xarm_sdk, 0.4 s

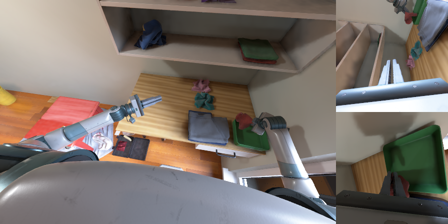R 570 -516 923, 47 -22 -86, -78 35 -52, 9. L 539 139 1102, 60 -80 -5, -23 -11 -97, 8. Base. Head 10 58. Camera 121 12 1643, 52 9 -85, 17 -98 0
right.set_servo_cartesian([570.4, -515.8, 923.2, -148.9, -0.3, -114.7])
right.set_gripper_position(59)
left.set_servo_cartesian([539.0, 139.1, 1102.3, -92.7, -14.5, -142.6])
left.set_gripper_position(51)
base.move(0.0, 0.0, 0.0)
head.move(10.0, 58.0)

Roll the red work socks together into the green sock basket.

right.set_servo_cartesian([548.3, -576.2, 909.3, -145.0, -0.1, -119.7])
right.set_gripper_position(47)
left.set_servo_cartesian([539.3, 139.0, 1102.1, -92.7, -14.5, -142.6])
left.set_gripper_position(59)
base.move(0.1, 0.0, 0.0)
